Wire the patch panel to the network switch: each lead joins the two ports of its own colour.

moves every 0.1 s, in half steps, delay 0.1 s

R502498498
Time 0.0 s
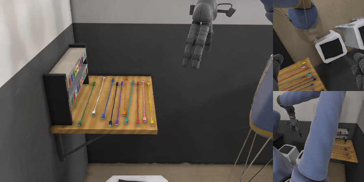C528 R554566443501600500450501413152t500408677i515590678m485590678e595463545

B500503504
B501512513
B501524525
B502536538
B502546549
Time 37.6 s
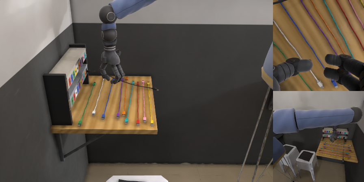C528 R468645545499600501586501449023t500476659i515522660m485522660e559511578

R562540394498440498500e489512493
R560546400498442498500e485518490
R555554419498450498500e482520488
R543560438498460500500
R528558462498476500500
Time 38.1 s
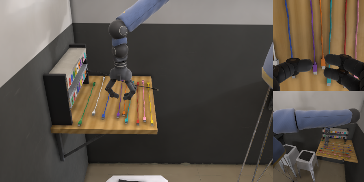C528 R481658523500600501600500492023t500476659i515522660m485522660e556513577

R514550482498490500500
R505532495
R502508498500500500500
hold
hold
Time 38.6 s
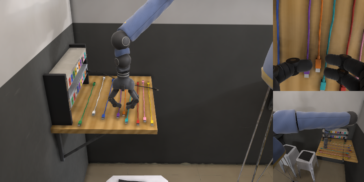C528 R484667519500600500600500500023t500476659i515522660m485522660e553518574

R501508496
R501518496
R501524496
R500522496
R502522498500498502500
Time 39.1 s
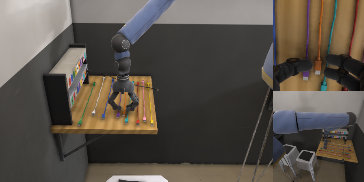C528 R483672519500600500600500500023t500476659i515522660m485522660e552521573

R502520498
R504510498500500500500
R502500498
hold
Rt500504500i500496500m500496500
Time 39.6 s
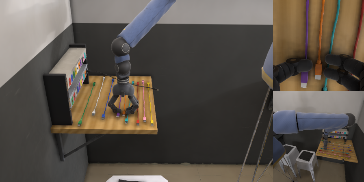C528 R483675519500600500600500500022t500477659i515522660m485522660e551523572

Rt500505500i500495500m500495500
Rm500495500
Rt500503500i500495500m500495500
Rt500503500i500495500m500495500
Rt500503500i500495500m500495500
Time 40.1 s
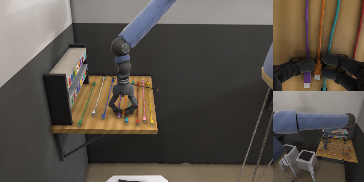C528 R483675519500600500600500500011t500482659i515515660m485515660e551523572

Rt500501500i500495500m500498500
Rt500498500i500495500m500500499
Ri500495500
Ri500495500
Ri500495500
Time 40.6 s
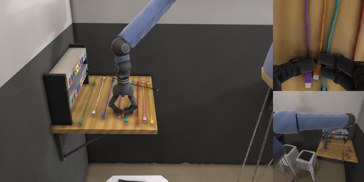C528 R483675519500600500600500500008t500481658i515509660m485515660e551523572

Ri500495500
Rt500502500i500499499
Rt500504499i500499498m500498499
Rt500505498i500498498m500497499
hold
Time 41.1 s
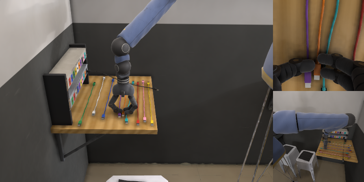C528 R483675519500600500600500500006t500482658i515507660m485514660e551523572

hold
Rt500503499
hold
R502490498
R502476498e500488502
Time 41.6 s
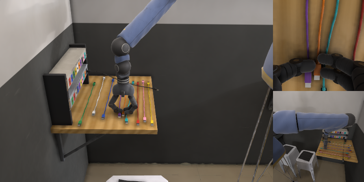C528 R483674519500600500600500500005t500483658i515507660m485514660e551523572

R501464496e502484504
R501458490e502484504
R497464472500504500500e491490495
R489478445500510500500e471502479
R482490422500512500500e453510465
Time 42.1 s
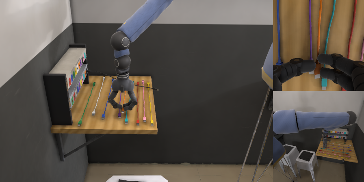C528 R482666513500600500600500497005t500483658i515507660m485514660e550519572

R479496412500514500500e447516458
R479496412500514500500e446514456
R483496411500514500500
R487502423500512500500t500503499
R491512441500508500500
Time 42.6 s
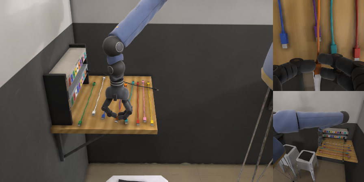C528 R477666492500600500599500485005t500483658i515507660m485514660e538521563

R494520465500506500500
R498522484
R501522496
R502524498
R502518498
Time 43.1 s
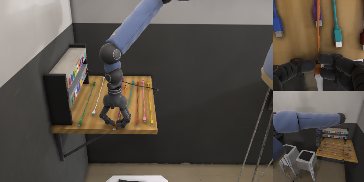C528 R476673486501600500598499482004t500483658i515507660m485514660e533526556

R504508498500500502500
R504500500
hold
hold
hold
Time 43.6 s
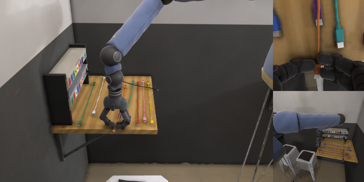C528 R476674486500600500598500482004t500483658i515507660m485513659e533528556

Ri500498499
Rt500500499i500504499m500502501
Rt500495500i500512500m500507501
Rt500494501i500514500m500508501
Rt500494501m500507501
R502496498
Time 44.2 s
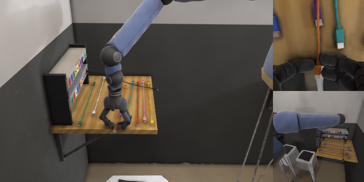C528 R476675486500600500598500482017t500479659i515518660m485519660e533528556

Rt500499500
hold
hold
hold
R502500500508498499500
R500502502514496498500
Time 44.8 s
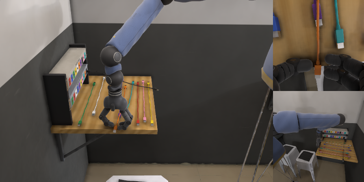C528 R476675487500600502598500482022t500477659i515521660m485522660e532528555

R498502502518494500500
R500500502516494500500
R502498502512496501500
hold
hold
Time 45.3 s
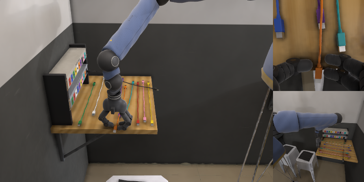C528 R476676488500599513599502486022t500477659i515521660m485521660e526528549

hold
Rt500506500i500495500m500496501
hold
Ri500495500m500496501
Rt500504500i500495500m500495500
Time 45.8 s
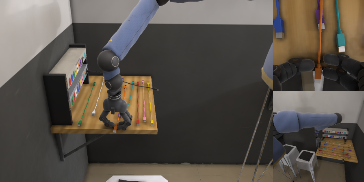C528 R476675488500599513599502486013t500482659i515517660m485518660e526528549

Ri500495500m500495500
Rt500503500i500495500m500495500
Rt500498500i500495500m500501500
Rt500498499i500495500
Ri500494500
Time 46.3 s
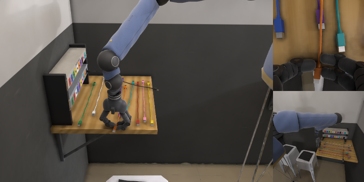C528 R476676488500599513599502486009t500482659i515511661m485516660e526528549

Ri500494499
Ri500494500
Rt500502499i500499499m500499500
Rt500505498i500498498m500497499
Rt500508497i500497497m500495499
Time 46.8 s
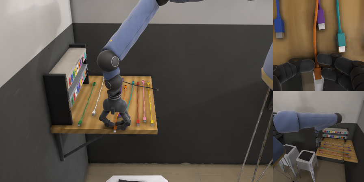C528 R476676488500599513599502486006t500482658i515506660m485516659e526528549

hold
Rt500504499i500498499m500497499
Rt500504499i500497499m500496499
Rm500497499
Rm500496499
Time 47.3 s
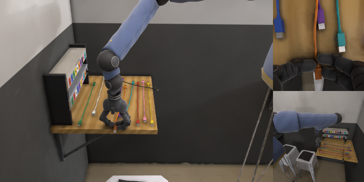C528 R476676488500599513599502486004t500484658i515506660m485516660e526528549

R502488498t500505497i500496497m500495498e498494498
R502470498t500506497i500495497m500494498e500482504
R502448498i500496498m500495498e505472511
R502430498t500503499i500498499m500496499e508466515
R501418496e508460515
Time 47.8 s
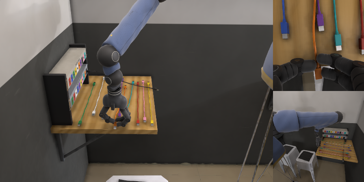C528 R476666488500599513599502486004t500484658i515505660m485516660e527522552

R501412492e505458511
R499402494500502498500t500504498i500497498m500495498e508450513
R498392498500504498500t500505498i500496498e512446517
R497382506500508500500t500506497m500494497e519442522
R496376521500512502500i500495497e532444532
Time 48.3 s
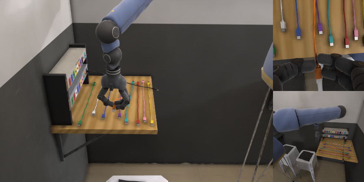C528 R475640488499599512599503483004t500484658i515505660m485516661e531508557

R493376541497516506500t500507497m500493497e554446550
R491380560491518511500e581454569
R491388578488522518500i500495497e602462578
R493400588487524522500
R493414594485524524500
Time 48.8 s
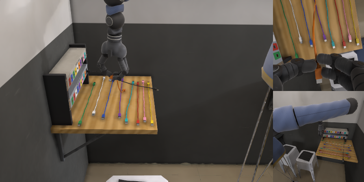C528 R472610505488599505593513465003t500485658i515505660m485516661e554496575

R492420600483524524500
R493426604483524524500
R494426614481526525500
R493426624477530523500t500506497
R491428628476532521500
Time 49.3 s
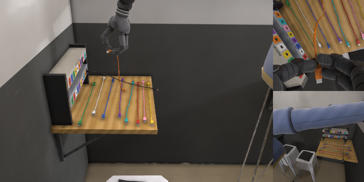C528 R469590535467594493578523441003t500485658i515505660m485516661e592500592

R493432626476534517500
R493436620475538513500t500505497i500496498m500494497
R496440611477540509500t500505498
R498444595478540505500
R500448579478542503500t500506497i500495497
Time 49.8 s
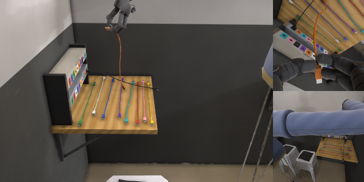C528 R467574566454588486550513415003t500485659i515505660m485516661e613504597

R509454557478544499500m500493497
R523460538479544496500t500507496i500494497
R539464519481542494500
R553468506481540494500
R568472494481538496500
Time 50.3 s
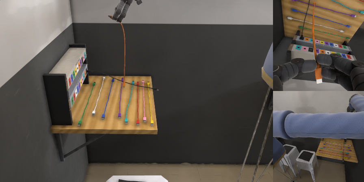C528 R474564576452587487513493401003t500485658i515505660m485516661e622505598

R579476490483536496500
R592480491483532494500
R600484494483528494500
R603492501485524496500
R604502507487522496500
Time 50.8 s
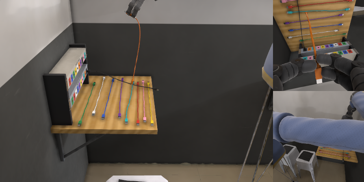C528 R497560575451587489484479404003t500485658i515505660m485516661e643510597

R592512509489518495500e581552486
R576524511492514497500e567538488
R552538510494512497500e559514489
R527544507496506497500t500506497i500495497e537488493
R486538500t500507497e496470502
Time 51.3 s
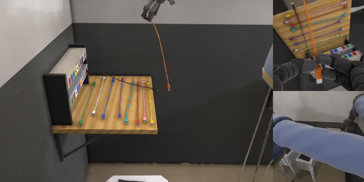C528 R513567578452587489471473408003t500485658i515505660m485516661e659513595

R461546497502498498500t500505498i500497498m500494498
R437550498504494498500t500504498m500495498
R419558500503492496500t500505497
R403564502505492491500i500496498m500494497
R388566504507490489500t500506497m500493497
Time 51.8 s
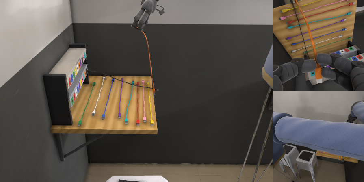C528 R496583579457589488475476406003t500485659i515505660m485516661e640508598

R380566505507490489500t500507496i500495497
R380564505506490487500m500492496
R386562506506490487500e343496483
R394560509506490487500e346496473
R399556510506490485500e342500461
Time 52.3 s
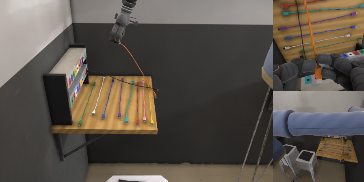C528 R464602582469594488482482403003t500485659i515505660m485516661e599506594

R410562509506490483500
R418566508508490483500
R429570509506490483500
R439576510506490483500
R447578509506490483500
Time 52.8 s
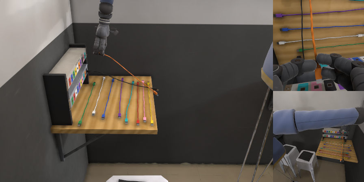C528 R443622585486598489489488401003t500485659i515505660m485516661e561510579

R457580507504490487500
R463580507505492491500
R479568507503492496500
R488554501502492498500e440538441
R498544502502494500500
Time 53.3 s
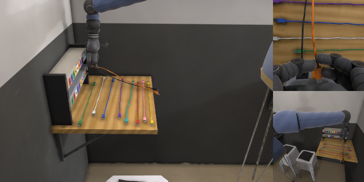C528 R434642587496599490497490401003t500485659i515505660m485516661e538520563

R498536498502496502500
R502528498502498502500m500493497
R501518494t500504498i500497499m500495498
R501508494i500498499m500496498
hold
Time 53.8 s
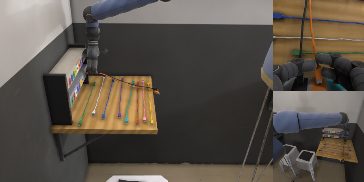C528 R433650587495599491499491400003t500485659i515505660m485516661e536524560

R504496498500498500500i500497498m500495498
Rt500505498i500496498
Rt500504498i500497498m500495498
hold
hold
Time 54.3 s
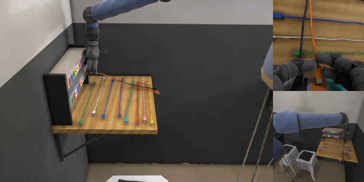C528 R433650587496599491500491400003t500485659i515505660m485516661e535524559

R501498496498502500500t500506497i500496498m500494497
R500500496496504500500m500493497
R498500496496504500500t500507496i500495497
R496500497500502500500m500492496
R496498497t500507496
R498498498502502500500
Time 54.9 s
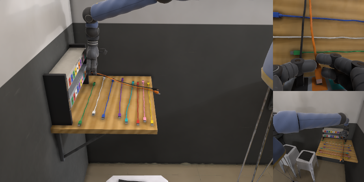C528 R432650587495599489497489401003t500485658i515504660m485516661e533526557

R495498495502508500500
R495498489502514500500
R494496487502514500500
R492496487502510502500
R493496489502504502500
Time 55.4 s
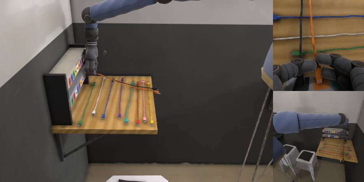C528 R431650587495600492486491401003t500485658i515504660m485516661e534526558

R495496491
R495496493500500500500
hold
hold
R501496494496500500500
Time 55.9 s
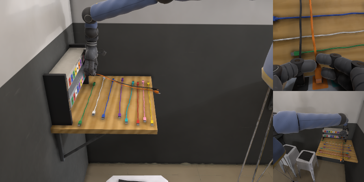C528 R431650586494600493484492402003t500484658i515504660m485516661e534526558

R511496495492500501500
R516496498494490501500
R521494504498476500500
R516492502498476500500
hold
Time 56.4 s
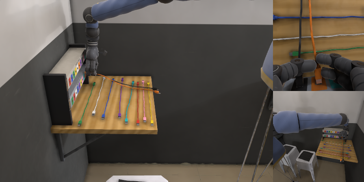C528 R433650587495599489495489401002t500485658i515504660m485515661e536525560

hold
R506496497t500507497m500494497
Rt500504498i500498499m500496498
R504496498t500504499
hold
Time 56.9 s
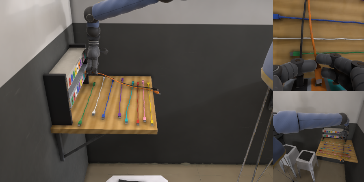C528 R434650587495599488497488401003t500485658i515504660m485516661e536525560

R504498498500500498500
R500500498494498499500
R496500497490498501500
R496498497t500504498
R495498495500500500500t500505497i500497498m500494497
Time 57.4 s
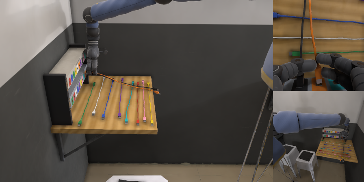C528 R433650587495599484498484401003t500485659i515505660m485516661e532528555

R498498496502502500500i500496498
R498498496502504500500t500506497m500493497
R497498492502510500500t500507497i500495497
R496498486504512500500t500507496
R494498485510512499500
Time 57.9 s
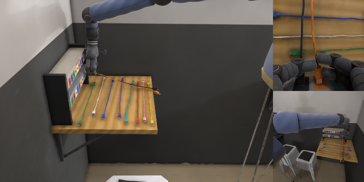C528 R431650588495599486491486401003t500485659i515504660m485516661e532528555

R492496485512508499500i500495497
R492496487508502499500
hold
hold
hold
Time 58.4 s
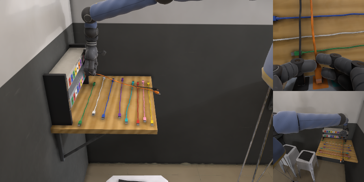C528 R431650587495600493485492401003t500485658i515504660m485516661e533527557

R493496491508496499500
R493496491512494499500
R493496491500498500500
R491496491486504502500
R491496491490502501500m500493497
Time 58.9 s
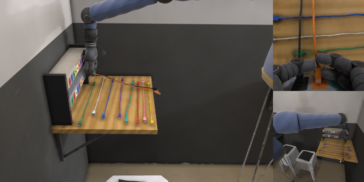C528 R431650586495600495486494401003t500485658i515505660m485515661e533527557

R493496493500496500500
R493496493502494500500
hold
hold
hold
